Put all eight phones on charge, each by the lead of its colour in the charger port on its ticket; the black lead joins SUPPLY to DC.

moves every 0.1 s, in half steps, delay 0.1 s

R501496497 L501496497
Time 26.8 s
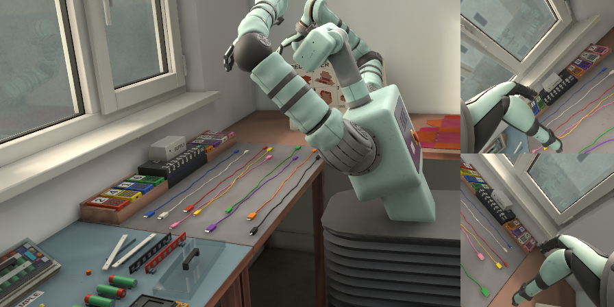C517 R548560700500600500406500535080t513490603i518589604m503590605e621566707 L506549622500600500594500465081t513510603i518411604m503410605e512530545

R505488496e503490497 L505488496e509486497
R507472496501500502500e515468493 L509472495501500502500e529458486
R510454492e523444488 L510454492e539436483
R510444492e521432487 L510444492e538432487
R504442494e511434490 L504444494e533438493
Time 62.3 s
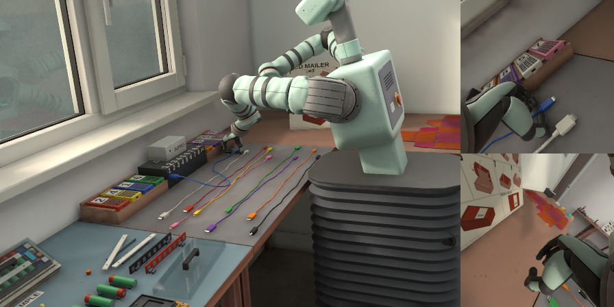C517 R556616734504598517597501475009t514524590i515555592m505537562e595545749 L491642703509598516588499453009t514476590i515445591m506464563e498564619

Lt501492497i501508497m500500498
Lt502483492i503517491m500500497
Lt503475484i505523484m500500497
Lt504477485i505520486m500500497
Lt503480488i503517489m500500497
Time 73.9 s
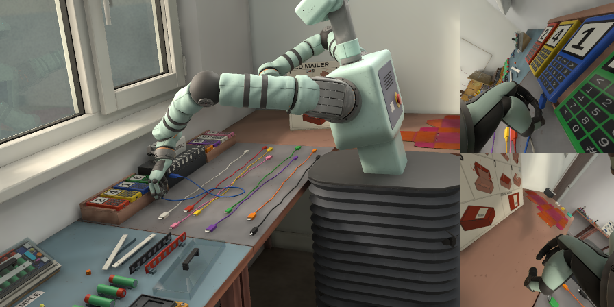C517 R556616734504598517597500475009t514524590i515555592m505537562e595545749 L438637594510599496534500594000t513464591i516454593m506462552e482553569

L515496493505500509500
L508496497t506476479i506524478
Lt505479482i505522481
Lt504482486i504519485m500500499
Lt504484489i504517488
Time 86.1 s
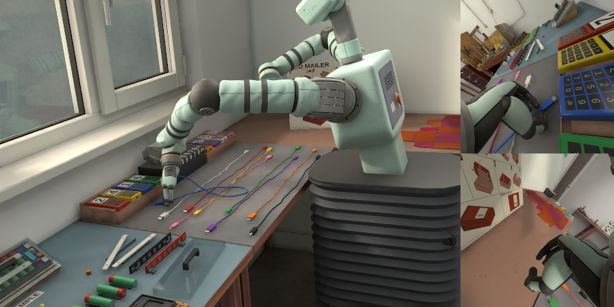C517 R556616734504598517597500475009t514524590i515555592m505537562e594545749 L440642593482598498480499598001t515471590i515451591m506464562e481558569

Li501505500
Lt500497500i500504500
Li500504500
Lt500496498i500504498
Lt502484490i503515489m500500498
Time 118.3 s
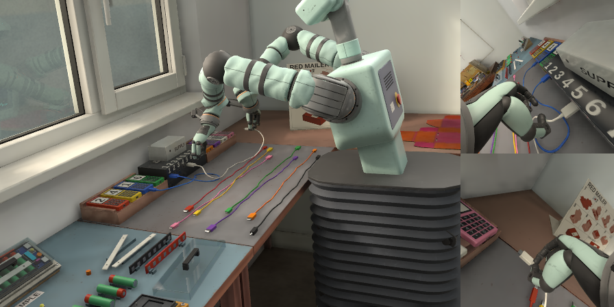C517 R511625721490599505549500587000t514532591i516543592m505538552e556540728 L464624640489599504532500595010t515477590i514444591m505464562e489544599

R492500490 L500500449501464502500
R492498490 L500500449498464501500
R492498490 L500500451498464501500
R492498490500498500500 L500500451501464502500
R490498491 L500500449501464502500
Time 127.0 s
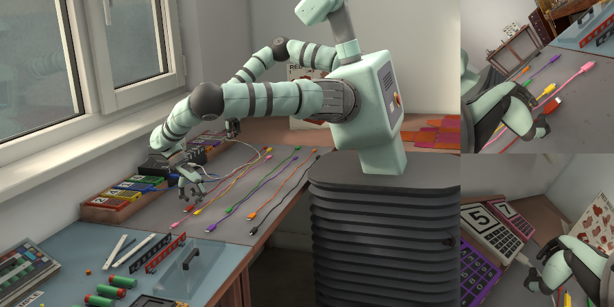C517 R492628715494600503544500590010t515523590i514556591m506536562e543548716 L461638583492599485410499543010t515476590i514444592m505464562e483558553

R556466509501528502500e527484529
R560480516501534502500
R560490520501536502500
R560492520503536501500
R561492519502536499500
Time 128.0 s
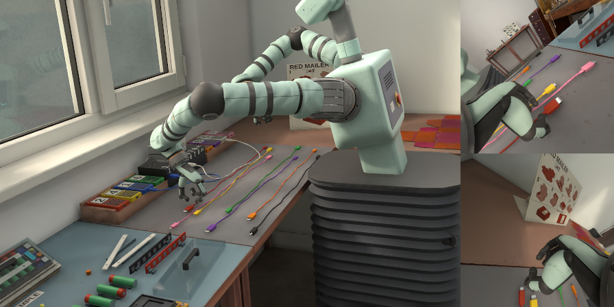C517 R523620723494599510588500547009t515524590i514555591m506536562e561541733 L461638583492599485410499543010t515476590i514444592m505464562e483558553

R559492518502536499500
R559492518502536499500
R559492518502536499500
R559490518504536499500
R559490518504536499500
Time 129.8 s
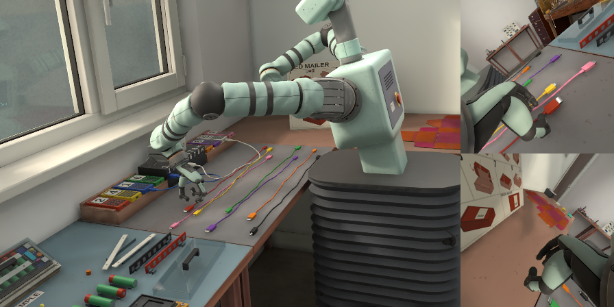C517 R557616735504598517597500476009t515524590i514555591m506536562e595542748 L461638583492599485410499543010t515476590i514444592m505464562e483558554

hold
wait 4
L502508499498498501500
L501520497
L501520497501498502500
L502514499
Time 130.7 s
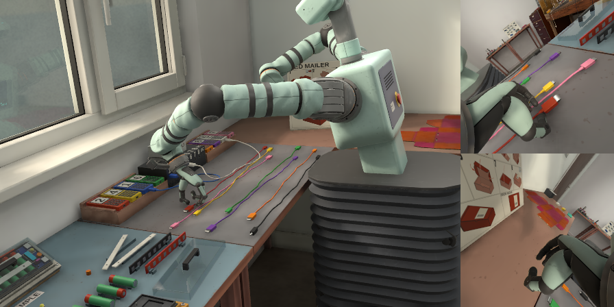C517 R557616734504598517597500476009t515524590i514555591m506536562e594542748 L461641583492598484409499542010t515476590i514444592m505464562e483559554

L502506499500500500500
L501502497
Lt500497499i501503499
R499498498 Lt500493497i501507497m500500497
Lt501487495i502512495
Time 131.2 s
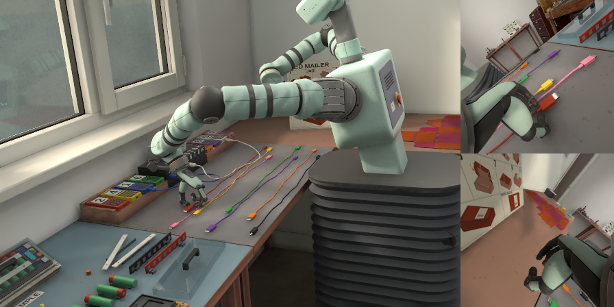C517 R557616735504598517597500476009t515524590i514555591m506536562e594542748 L461642583492598484409499542009t515475590i515445591m505464562e483561555

Lt502480489i504519489
Lt503476484i505522484m501500497
L502498499t503480487i504519487
Lt503480486m500500497
Lt504478483i505522484m500500497
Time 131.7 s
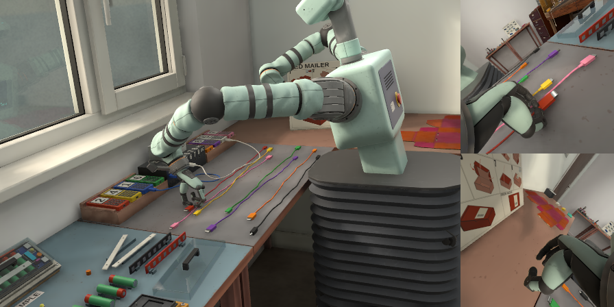C517 R557616734504598517597500476009t515524590i514555591m506536562e594542748 L461642583492598484409499542000t515466588i516453589m506464557e483561554

Lt504477482i505523482
Li506524481m500500498
Lt505476480i506524480m500499498
Lt505475479i506525479
hold
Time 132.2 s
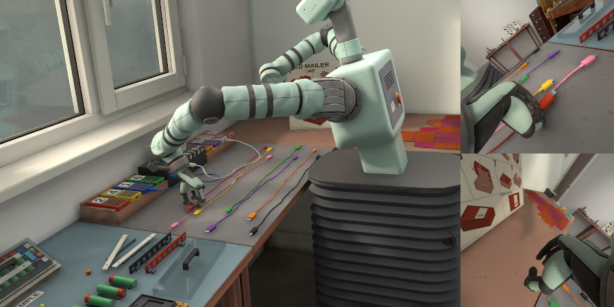C517 R557616734504598517597500476009t515524590i514555591m506536562e594542748 L461642583492598484409499542000t515465589i516454590m505463554e483561554

hold
Lt505475477i506525477m500500499
hold
hold
hold
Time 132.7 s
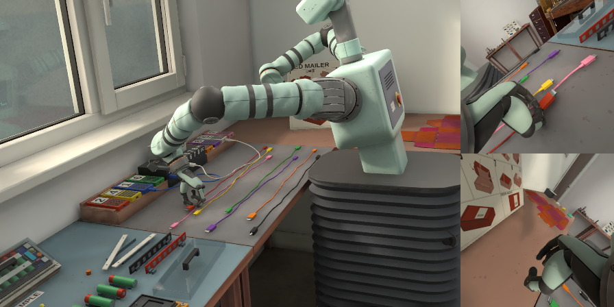C517 R557616734504598517597500476009t515524590i514555591m506536562e594542748 L461642583492598484409499542000t515465589i516453591m505463553e483561555

hold
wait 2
L503474503500508500500
L505446509500518500500
L506438517500526500500t505476478i506525478
L508444525502532499500t504479482i505523482m500499499
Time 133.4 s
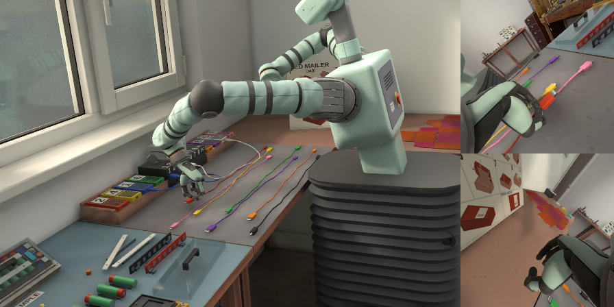C517 R557616734504598517597500476009t515524590i514555591m506536562e594542748 L462635585490598485414499550000t515464589i516453591m505463553e483557554

L506458532502536499500t503482486i504520486
L503472533500536500500t502485490i503517490
L501482534499536498500t502486491i503515491
L501486535501538497500
L501488535501536497500i503515490m500500501
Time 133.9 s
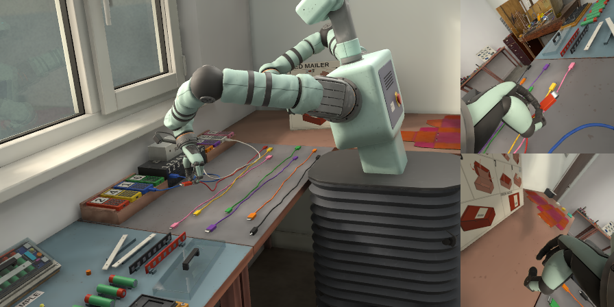C517 R557616734504598517597500476009t515524590i514555591m506536562e594542748 L462627594487599490436499577000t515466590i516454592m505462552e483549561

L501490534502536499500
L503492533502536499500
L501492535501538497500
L500494536501538497500
L501496535500536500500
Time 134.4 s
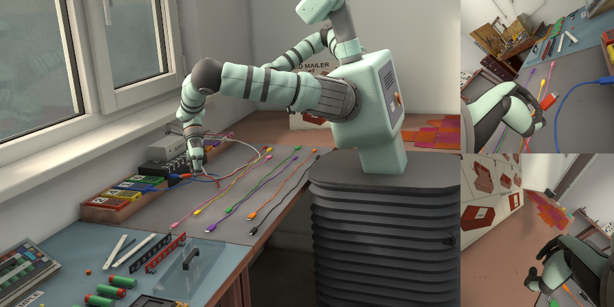C517 R557616734504598517597500476009t515524590i514555591m506536562e594542748 L462625604487599496467499594000t514466591i516454592m505462552e484545570

L501498535500536500500
L501500534501536497500
L501500534501536497500
L501502534502538499500
L501502534500536500500
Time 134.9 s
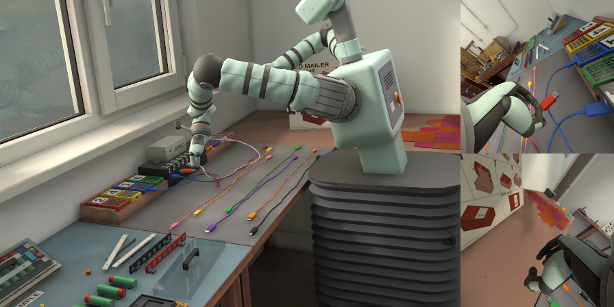C517 R557616734504598517597500476009t515524590i514555591m506536562e594542748 L462625615488599501502500600000t514466591i516454592m505462552e484543578

L497504535499536498500
L491512537499536498500
L487518536500532500500
L483524525502518499500t503484489i504516488
L481524513502506499500t503481486i504519485
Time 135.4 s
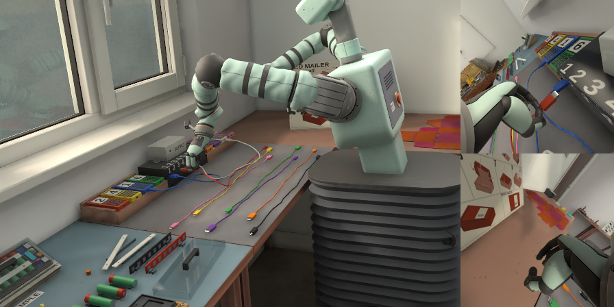C517 R557616735504598517597500476009t515524590i514555591m506536562e594542748 L459629625490599503533500594000t514466591i516454592m505462552e485545585

L485514505i504518486
L494506500t503485490i504515489
L499500498
hold
hold
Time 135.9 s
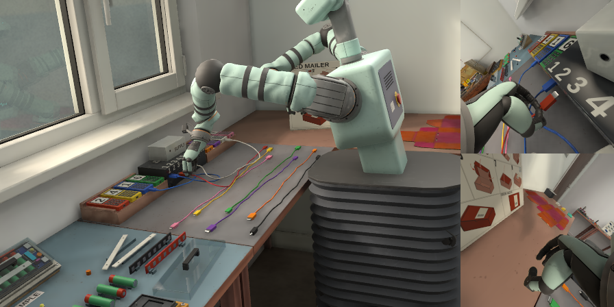C517 R557616734504598517597500476009t515524590i514555591m506536562e594542748 L457633627490599504534500594000t514466591i516454592m505462553e485548587

hold
hold
L500498494
hold
hold
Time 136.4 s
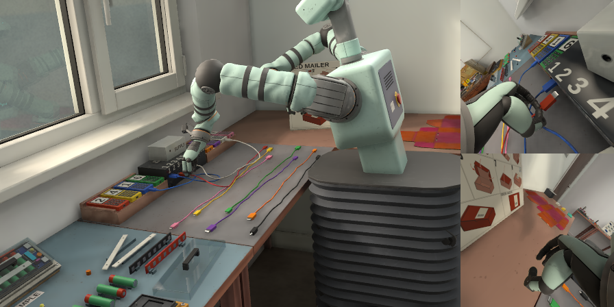C517 R557616735504598517597500476009t515524590i514555591m506536562e594542748 L456633626490599504534500594000t514466591i516454592m505462553e485548587

hold
hold
hold
hold
hold
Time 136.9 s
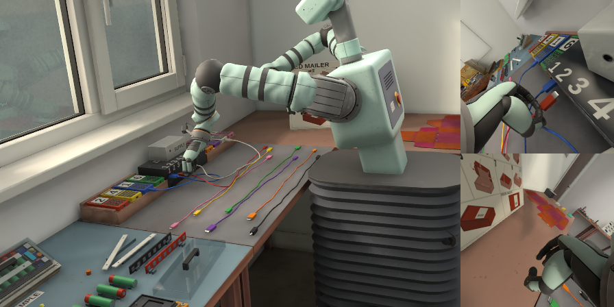C517 R557616735504598517597500476009t515524590i514555591m506536562e594542748 L456633626490599504534500594000t514466591i516454592m505462553e485548587

L496496499500510500500
L491494503500520500500
L491494503500516500500
L492496501
L492496501
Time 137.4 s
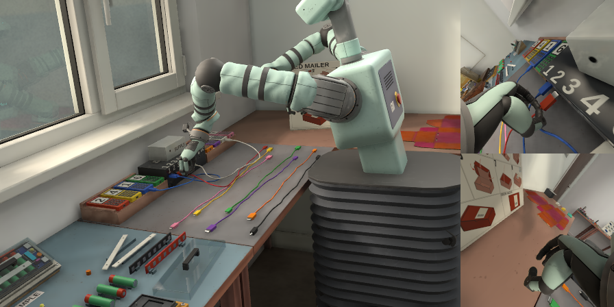C517 R557616734504598517597500476009t515524590i514555591m506536562e594542748 L454632627490599505543500590000t514466591i516454592m505462553e485547587

L492496503
hold
Lt503482488i504517487
Lt504480485i505520484
Lt505477482i506522481
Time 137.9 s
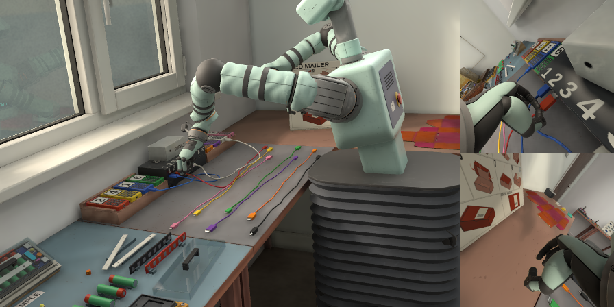C517 R557616734504598517597500476009t515524590i514555591m506536562e594542748 L453632627491599505543500590000t514466591i516454592m505462553e485548587

Lt505475479i506524478
Lt506473476i507525475
Lt507473474i508526473
Lt507473474
L497498499
L494498502
L489496504
L487496504
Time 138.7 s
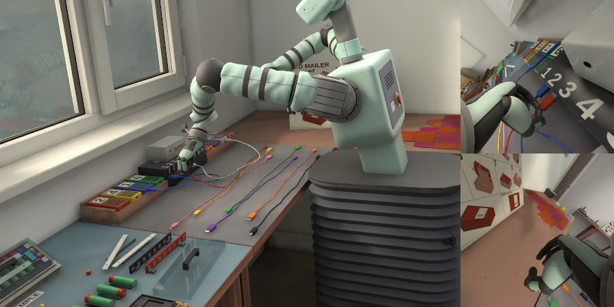C517 R557616734504598517597500476009t515524590i514555591m506536562e594542748 L453632628490599505544500590000t514465591i515454593m505462553e485548588

L485496505
L483498506
L485498505
L485498505
hold
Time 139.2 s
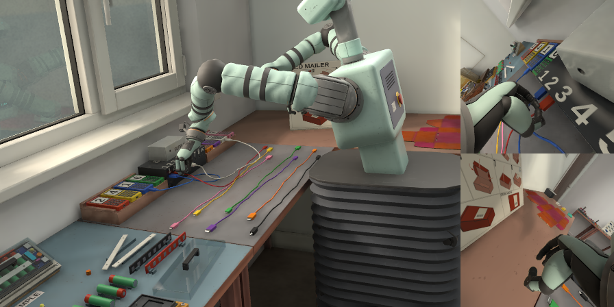C517 R558616734504598517597501476009t515524590i514555591m506536562e594542748 L452632628491599505543500590000t513464590i515454593m505462553e485549589

hold
hold
hold
L496498499t507476478i507525476m500501501e496508495
L501498496t504488489i503514488m500501504e496504489
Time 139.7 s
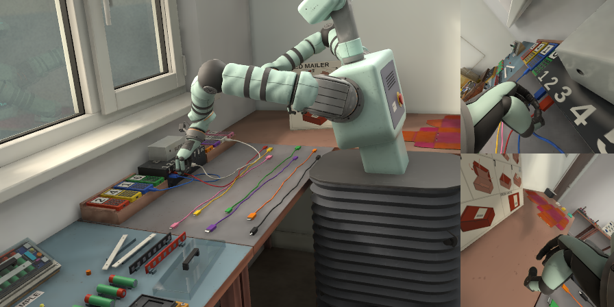C517 R558616734504598517597501476009t515524590i514555591m506536562e594542748 L452632629490599505543500590000t513464590i515453593m505462553e485549589

L503500495t502504499i500498497m500501506e499500496
L503496497t501511500i499491499
Lt501512501i498490500m500500505
L505490496i499490501m500499503
L512474492t500504501i499493501m500500502
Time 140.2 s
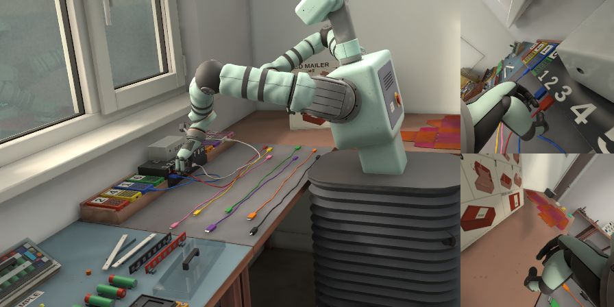C517 R557616735504598517597500476009t515524590i514555591m506536562e594542748 L452632628490599505544500590007t514475590i515447591m505463560e484549588

L519458494500502500500i500498500m500501502
L535456511500514500500t500499500i500502500
L551466533501524502500
L556480548501530502500
L559490556502534499500
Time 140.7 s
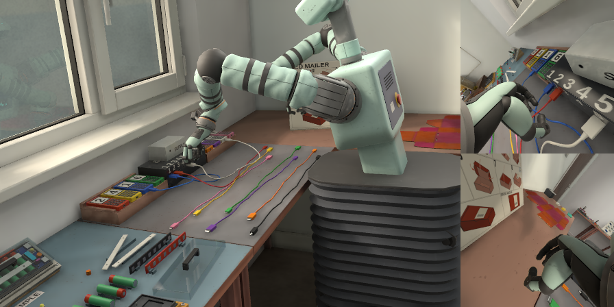C517 R557616734504598517597500476009t515524590i514555591m506536562e594542748 L461623633490599507555500584010t514476591i514444591m505464562e486541587

L558496559502534499500
L558496559502534499500
L558496559502536499500
L555496557503536501500
L556496559503536501500
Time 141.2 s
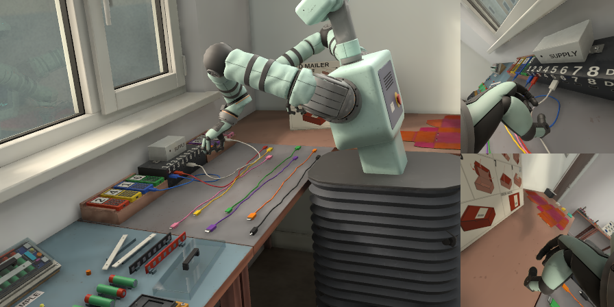C517 R557616735504598517597500476009t515524590i514555591m506536562e594542748 L477623650492599511580500561009t514476591i514445591m506464562e490539597

L554498560502536499500
L552498561502534499500
L552498561502534499500
L550500559503536501500e517514537
L548500562503536501500e516516535
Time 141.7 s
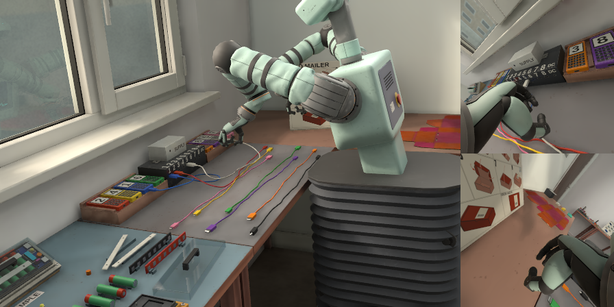C517 R557616735504598517597500476009t515524590i514555591m506536562e594542748 L493623669496599514596500527009t514476591i514445591m506464562e497539611

L546500562502534499500
L545502565504536499500
L543502564504536499500
L543504564504536499500
L543504566504536499500
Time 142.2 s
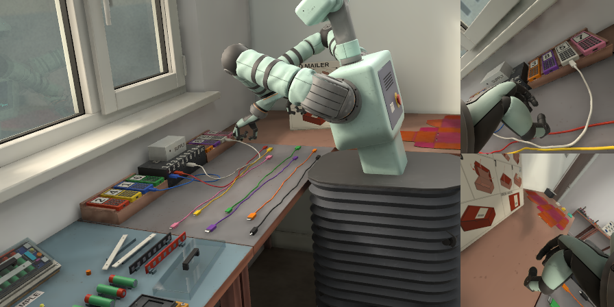C517 R557616735504598517597500476009t515524590i514555591m506536562e594543748 L505624686501599515600499497009t514476591i514445591m506464562e502542619

L541504564502534499500
L541506564502534499500
L541510564504534499500
L534524556504530499500
L527538544504524499500
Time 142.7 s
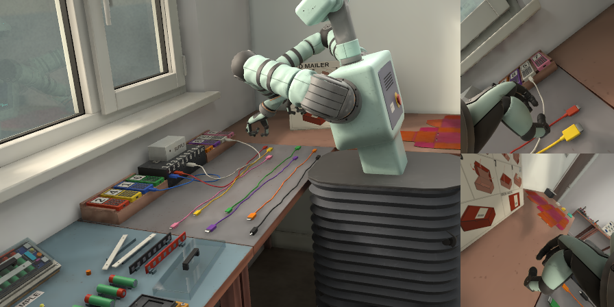C517 R557616735504598517597500476009t515524590i514555591m506536562e594543748 L516627705507599515593499465009t514476591i514445591m506464562e508548627

L516544522502514499500
L504542505
L499526496
L501510496503500501500
L499502496
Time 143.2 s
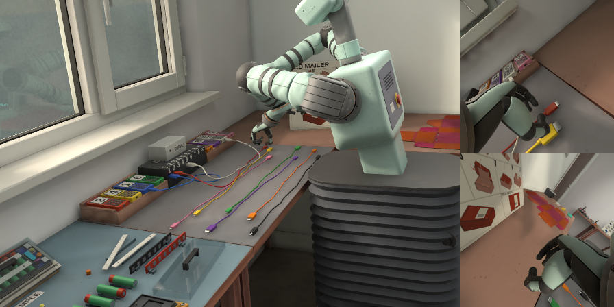C517 R557616735504598517597500476009t515524590i514555591m506536562e594543748 L519637709509599515590499456009t514476591i514445591m506464562e511558632

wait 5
R501496497
hold
hold
L499508498
L496518499
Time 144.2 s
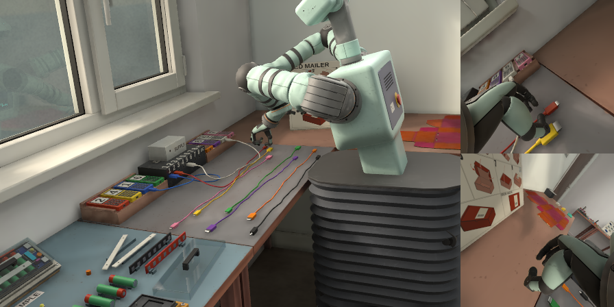C517 R557616735504598517597500476009t515524590i514555591m506536562e594543748 L519638709508598515590499456009t514476591i514445591m506464562e511558632

L496518499
L499514498
L503512497499500498500
hold
L502512499t499502502
